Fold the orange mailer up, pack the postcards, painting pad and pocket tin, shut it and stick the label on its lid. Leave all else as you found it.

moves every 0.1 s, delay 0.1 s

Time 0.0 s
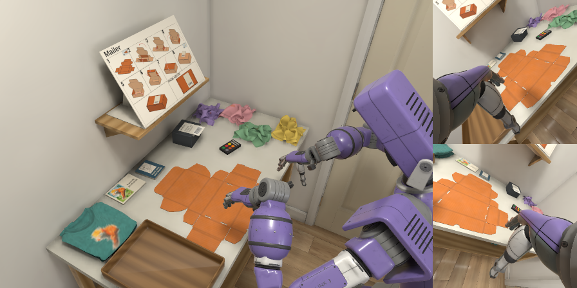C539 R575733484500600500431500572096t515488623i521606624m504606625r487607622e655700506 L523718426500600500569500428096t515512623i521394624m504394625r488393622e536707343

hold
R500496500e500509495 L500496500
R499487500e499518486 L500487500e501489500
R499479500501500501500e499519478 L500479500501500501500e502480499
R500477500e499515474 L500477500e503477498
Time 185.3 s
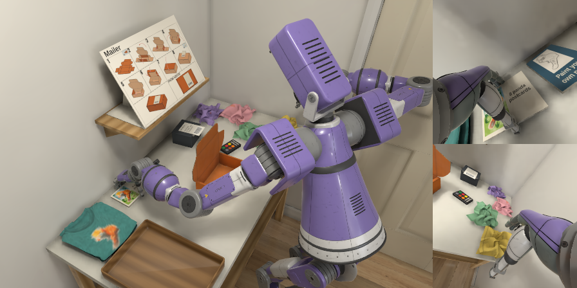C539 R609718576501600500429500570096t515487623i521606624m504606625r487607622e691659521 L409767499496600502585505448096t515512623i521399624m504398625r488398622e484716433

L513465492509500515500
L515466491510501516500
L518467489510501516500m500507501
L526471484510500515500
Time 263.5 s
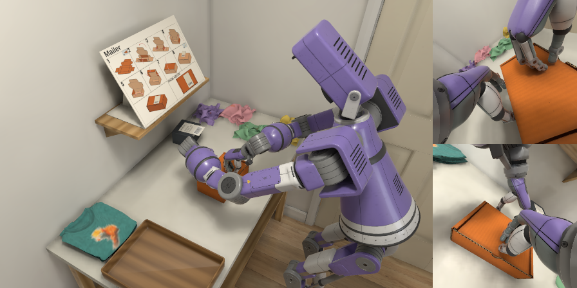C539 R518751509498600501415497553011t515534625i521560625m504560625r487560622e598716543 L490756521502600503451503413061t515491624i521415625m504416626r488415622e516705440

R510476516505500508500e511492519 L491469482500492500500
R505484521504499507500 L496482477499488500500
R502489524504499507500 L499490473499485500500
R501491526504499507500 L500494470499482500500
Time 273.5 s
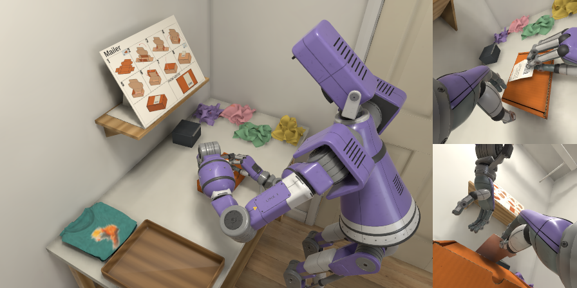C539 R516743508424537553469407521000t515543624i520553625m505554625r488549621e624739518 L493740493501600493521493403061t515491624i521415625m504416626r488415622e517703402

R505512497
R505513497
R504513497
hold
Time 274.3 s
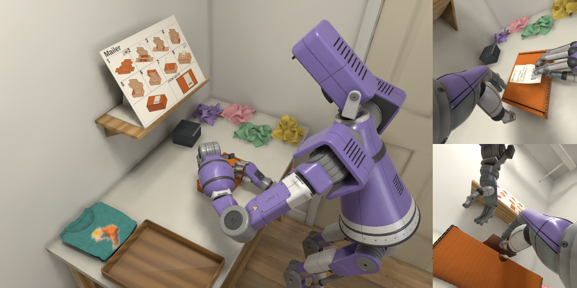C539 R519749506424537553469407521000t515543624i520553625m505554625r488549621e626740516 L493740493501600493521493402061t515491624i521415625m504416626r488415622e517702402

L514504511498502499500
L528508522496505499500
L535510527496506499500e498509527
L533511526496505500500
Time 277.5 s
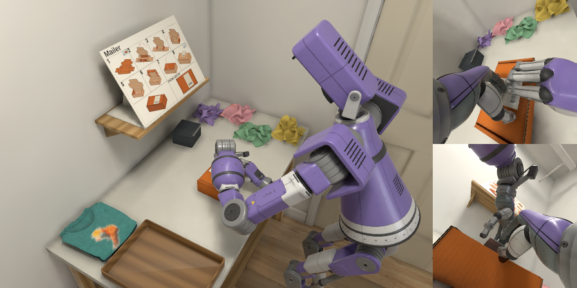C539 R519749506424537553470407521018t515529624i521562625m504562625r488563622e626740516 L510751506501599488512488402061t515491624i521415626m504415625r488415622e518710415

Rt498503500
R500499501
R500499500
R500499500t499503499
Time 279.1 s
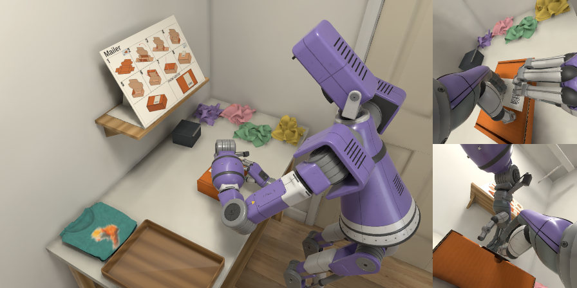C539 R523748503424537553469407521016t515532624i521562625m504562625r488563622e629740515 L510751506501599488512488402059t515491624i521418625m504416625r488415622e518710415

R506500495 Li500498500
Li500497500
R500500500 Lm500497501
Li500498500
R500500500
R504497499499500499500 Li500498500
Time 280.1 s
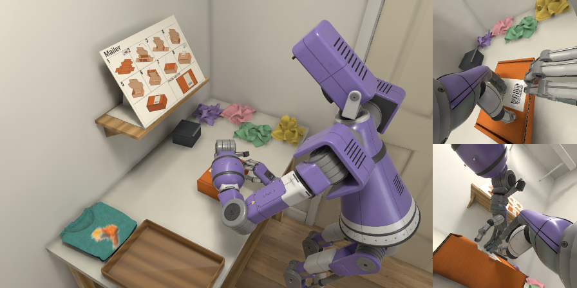C539 R529745501426543552465410525016t515532624i521562625m504562625r488563622e635741515 L510751506501599487512487402060t515491624i521417625m504416625r488415622e518710415

R504492516491501487500
R504493516491501487500e505499505
R504492516490501487500
R504492516490501487500 Lm500497502
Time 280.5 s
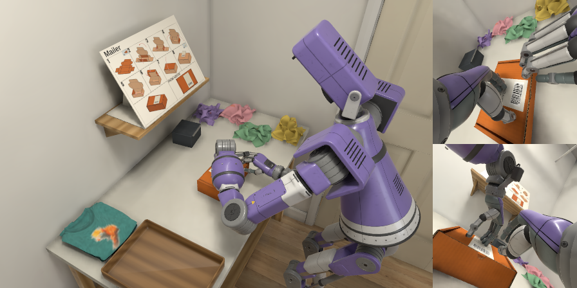C539 R531743508437563545449422537016t515532624i521562625m504562625r488563622e639741516 L510751506501599487512487402061t515491624i521416625m504415625r488415622e518710415

R504492517490501487500
R504493517491501487500
R504493516491501487500
R503495511494500490500 Li500501500
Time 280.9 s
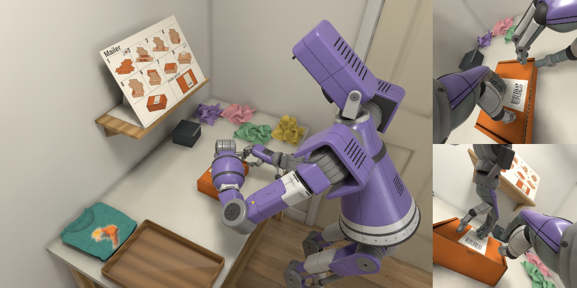C539 R534740514450579536437439547016t515532624i521562625m504562625r488563622e638741517 L510751506501599488512488402061t515491624i521414625m504416625r488415622e518710415

hold
hold
Li500501500m500496501
R499501500499500500500
R497502502496500496500 Lm499495501
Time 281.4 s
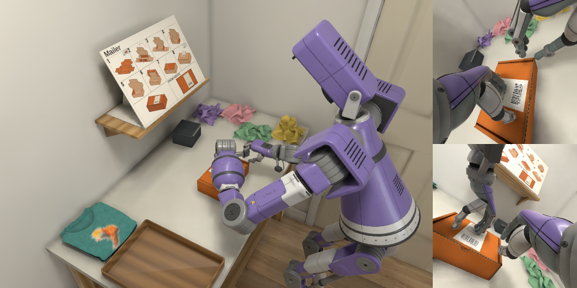C539 R535739517458585532432447550016t515532624i521562625m504562625r488563622e636740518 L510751506501599488512488402061t515491624i521415625m504416625r488415622e518710415

R495505504493500490500e483499501
R493506505491500487500e477498501
R493507504490500486500e476497499
R493506504489500486500e475496497 Lm500495501
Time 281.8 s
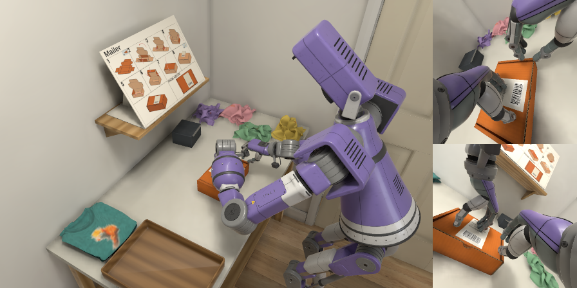C539 R534741518468591524426460554016t515532624i521562625m504562625r488563622e631740518 L510751506501599488512488402061t515491624i521416625m504416625r488415622e518710415

R494507504490500486500e475496498
R494507505490500485500
R494507505490500486500
R494509504490500488500
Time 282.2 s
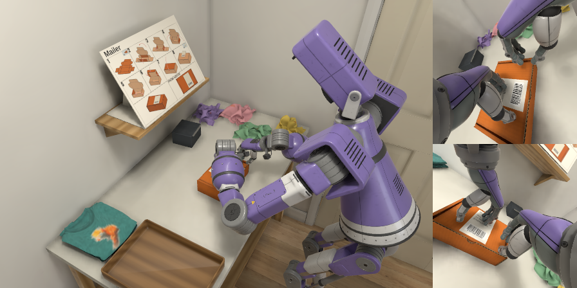C539 R532745519488599509421485559016t515532624i521562625m504562625r488563622e620738518 L510751506501599488512487402061t515491624i521416625m504416625r488415622e518710415

R494513503491500489500
R496517503493500490500e489495505 Lm500495502
R496519502495500492500e493494513
R498514502497500495500e498496511 L494504499
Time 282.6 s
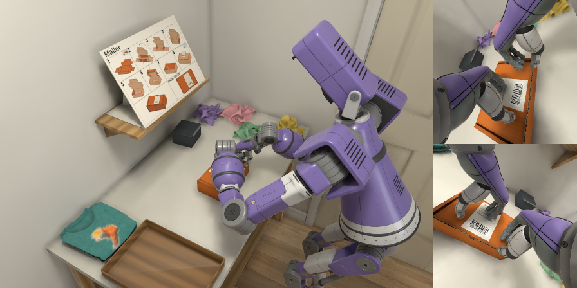C539 R530750519504600496420506559016t515532624i521562625m504562625r488563622e613736518 L510751506501599487512487402061t515491624i521416625m504416625r488415622e518710415

R499506501e499499505 L486504498
L480503497
L480503496
Ri501502500 L491503493
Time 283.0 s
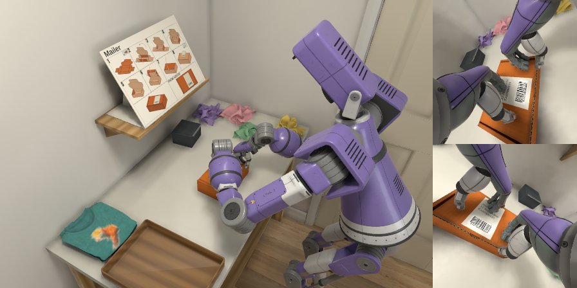C539 R530753520508599494420510559015t515532624i521561625m504562625r488563622e612735521 L506751506501599487512487402061t515491624i521416625m505415626r488415622e517709415

Ri501502501 L504504489m499496501
L515504485
L522505483m500501500
Ri500503501 L524505483m501503500
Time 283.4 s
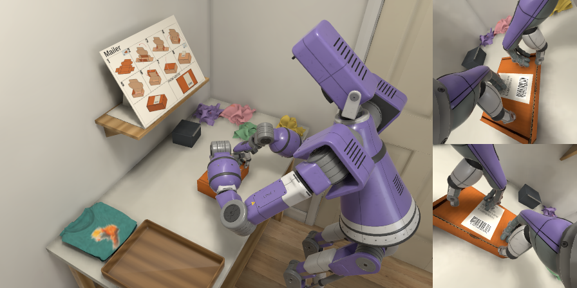C539 R530753520508599494420510559015t515532624i521561625m504562625r488563622e612735521 L506751502501599488512488402063t515491624i521416625m503410626r488415622e518709412

L524504483m501504500
Ri500504501 L523504486m501504500
L522503491
L520503501m501502500
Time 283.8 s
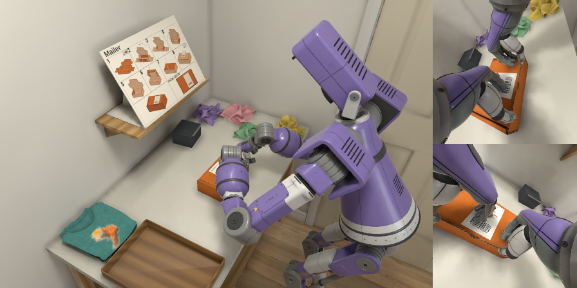C539 R530753520508599494420510559015t515532624i521561625m504562625r488563622e612735521 L516751496501599487512487402062t515491624i521416625m504414625r488415622e520709405

Ri500504501 L516502513
Ri500504501 L508502519m501500501
Ri501505501 L496501520m500499501
L486501518m500498501
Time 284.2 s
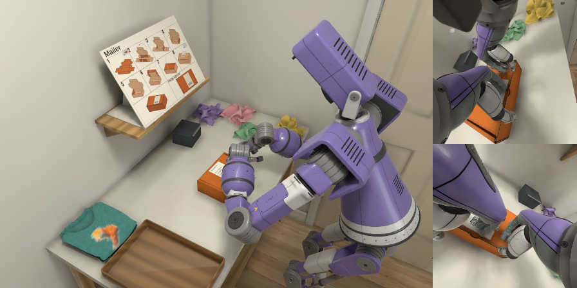C539 R530753520508599494420510559015t515532624i521561625m504562625r488563622e612735521 L522752500501599487512487402059t515491624i521417625m505418625r488415622e521712409

Ri501505502 L479501516i500498500
L475501515m499496501
L475501514i500498500m499495501
L475502515i500498500
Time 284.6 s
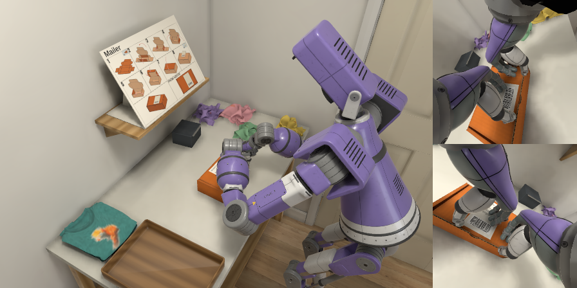C539 R530752520508599494420510559015t515532624i521562625m504562625r488563622e612735521 L515751507502599487512486402059t515491624i521416625m505419625r488415622e519712416

Ri500505501 L476502514m500494500
L482502510
Lm499494501
Ri500506501 Lm499495501
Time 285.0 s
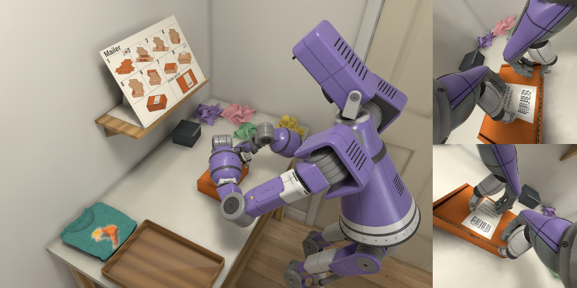C539 R530752520508599494420510559015t515532624i521562625m504562625r488563622e612735521 L507751512502599487512486402060t515491624i521416625m504417625r488415622e518711423

hold
hold
R500497501e499497506 L497497499
R500489501e495494514 L497490497i499498500
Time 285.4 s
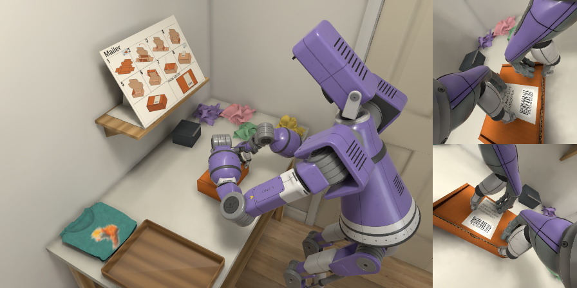C539 R530752520508599494420510559016t515532624i521562625m504562625r488563622e612735521 L507751513502599487512487402060t515491624i521416625m504416625r488415622e518711423

R502478504i501502500e493489523 L494479488i499500500m500498501
R507471506501500501500i500497499e493486530 L490471475501499500500i500501500m500503500
R509472515502500503500i500496499e500484537 L482472465504498500500
R510481522503500505500e509485539 L476482460506498501500
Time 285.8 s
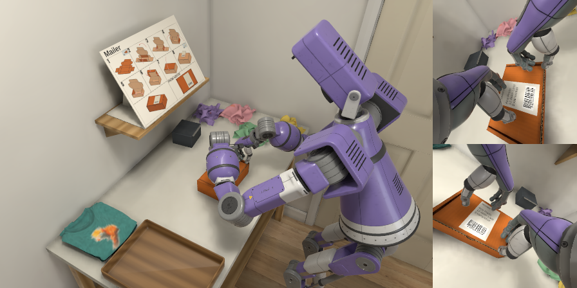C539 R531745521508600494420509559018t515532624i521566626m504562625r488563622e610731529 L504743508501599487513487402063t515491624i520415625m504413626r488415622e516707418

R509485528504500506500i500498500e516488534 L471488458507498501500
R509487529504500506500e519492524 L470490459507497501500
R510487530505500506500 L468490458508497501500
R510489529505500506500 L469491458508497501500
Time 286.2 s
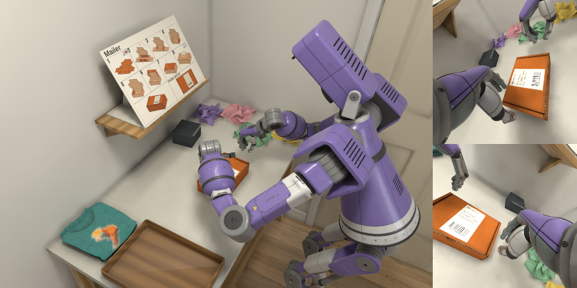C539 R535737532500600500420500559016t515532624i521563625m504562625r488563622e615726543 L493737491500600497516497401061t515491624i521415625m503415626r488415622e517701399

R510489530505500506500 L469491458508497501500
R509489528504500506500 L470491460507497501500
R507492520503500505500 L479493472505498501500
R503497508 L492498489
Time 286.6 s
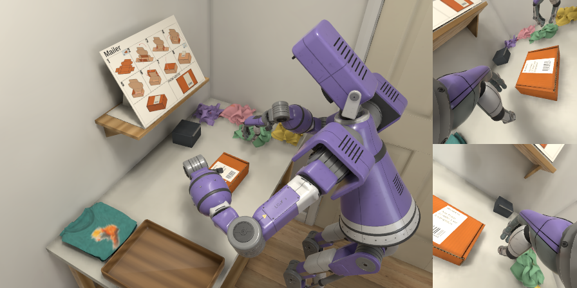C539 R539732545491599507420488559016t515532624i521562625m504562625r488563622e625724550 L480732474498600509520509402061t515491624i521415625m503415626r488415622e521692383

L498500498
hold
hold
hold
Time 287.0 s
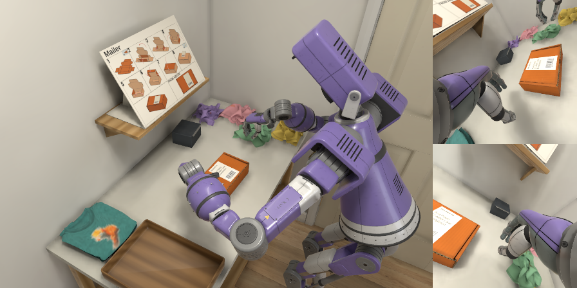C539 R539731547488599508420486559016t515532624i521562625m504562625r488563622e627724550 L477732471498599510521511403061t515491624i521415625m503415626r488415622e522691381

hold
hold
hold
hold
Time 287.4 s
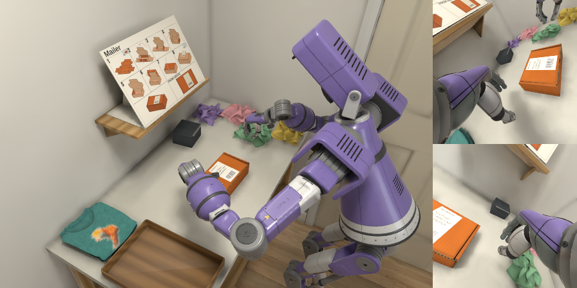C539 R539731547489599508420486559016t515532624i521562625m504562625r488563622e627724550 L477732471498599510521511403061t515491624i521415625m503415626r488415622e522691381

hold
hold
hold
hold
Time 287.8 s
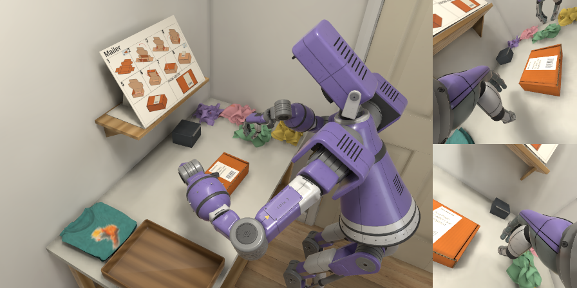C539 R539731547489599508420486559016t515532624i521562625m504562625r488563622e627724550 L477732471498599510521510403061t515491624i521415625m503415626r488415622e522691381

done
